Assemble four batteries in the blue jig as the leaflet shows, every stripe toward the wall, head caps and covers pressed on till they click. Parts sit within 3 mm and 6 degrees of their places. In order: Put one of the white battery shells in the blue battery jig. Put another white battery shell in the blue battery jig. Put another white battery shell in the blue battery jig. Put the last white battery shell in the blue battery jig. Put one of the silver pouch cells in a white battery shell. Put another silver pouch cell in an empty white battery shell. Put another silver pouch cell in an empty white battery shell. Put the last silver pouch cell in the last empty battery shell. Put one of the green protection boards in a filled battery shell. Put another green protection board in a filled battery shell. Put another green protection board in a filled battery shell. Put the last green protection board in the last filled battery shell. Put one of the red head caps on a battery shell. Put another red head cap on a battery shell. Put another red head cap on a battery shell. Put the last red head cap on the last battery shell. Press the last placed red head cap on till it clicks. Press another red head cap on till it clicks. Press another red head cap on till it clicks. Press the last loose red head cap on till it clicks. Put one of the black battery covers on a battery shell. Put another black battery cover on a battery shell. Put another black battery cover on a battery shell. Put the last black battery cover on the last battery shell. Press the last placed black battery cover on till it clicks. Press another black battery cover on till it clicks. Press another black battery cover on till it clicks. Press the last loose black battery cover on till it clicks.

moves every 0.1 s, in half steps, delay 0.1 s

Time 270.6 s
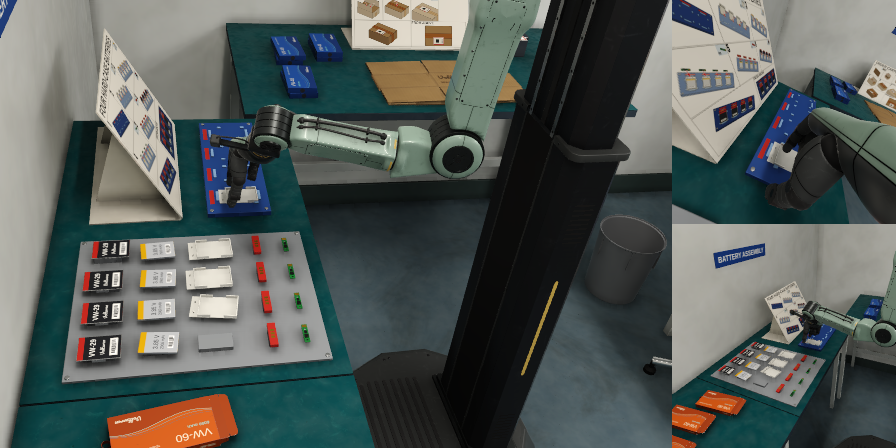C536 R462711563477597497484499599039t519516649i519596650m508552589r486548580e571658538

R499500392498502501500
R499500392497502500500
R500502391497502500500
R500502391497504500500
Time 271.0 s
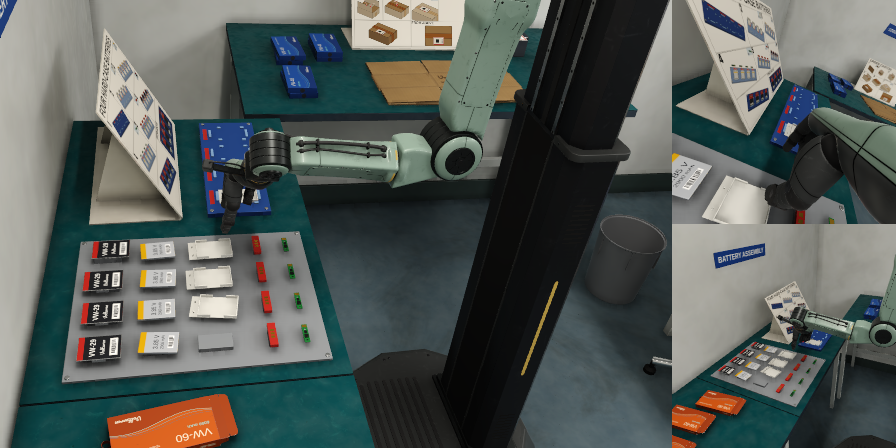C536 R463710540476597498486498599040t519515649i519597650m508552589r486548580e567657536

R500500394497504500500
R500500394497502500500
R499500392497502500500
R499502392497502500500
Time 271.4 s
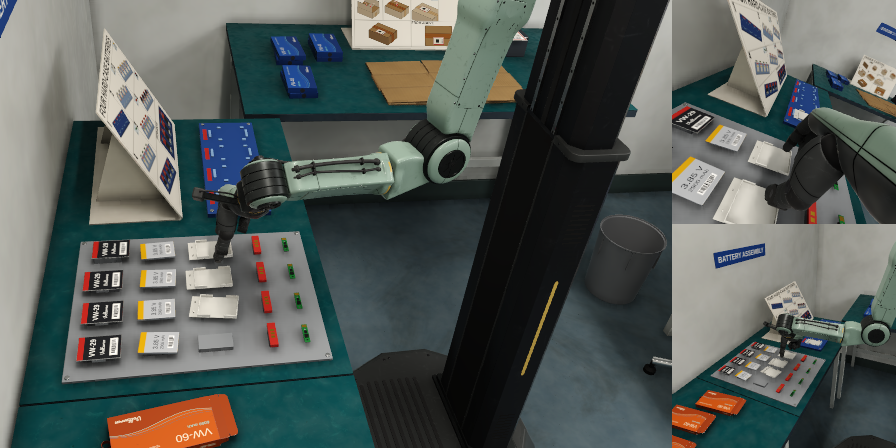C536 R463711516475597498489499599040t519515649i519597650m508552589r486548580e560656529

R500504394497502500500
R500508404
R499512420497500500500
R500516446
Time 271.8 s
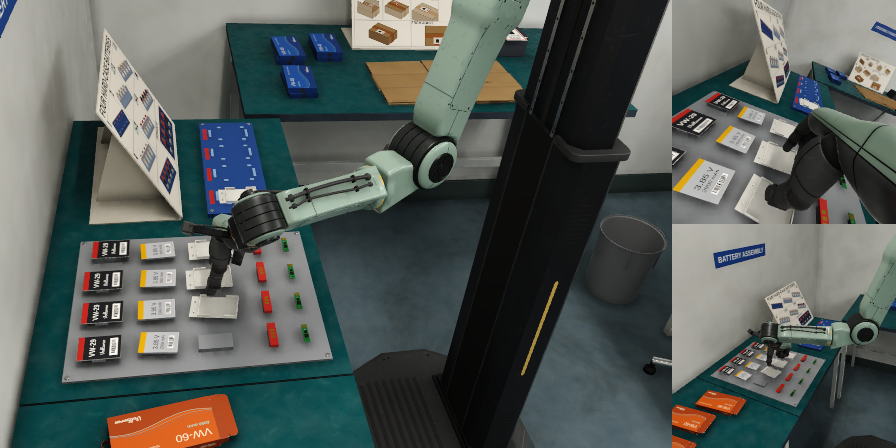C536 R463712494474597499490499600040t519515649i519597650m508552589r486548580e552653518

R500518470
R499512488
hold
hold
